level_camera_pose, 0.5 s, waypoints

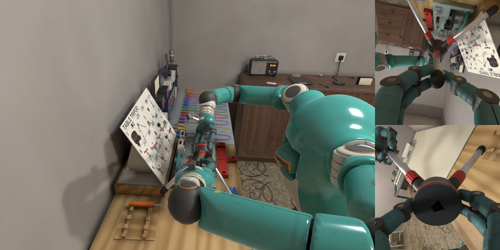R 63 492 741, -10 45 -89, -48 76 44, 56, tips 0 -39 145, 12 35 146, -12 34 146. L 34 420 552, 13 35 93, -99 14 8, 14, tips 0 17 146, 12 -13 147, -12 -14 147. Base. Camera 747, 1 47 88, 100 -1 0
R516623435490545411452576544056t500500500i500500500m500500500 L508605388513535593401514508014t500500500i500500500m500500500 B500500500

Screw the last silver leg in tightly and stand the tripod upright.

R516623435490544411452576543041t500538487i500469490m500469490 L508605388513535593401509511000t500465478i500529484m500529485
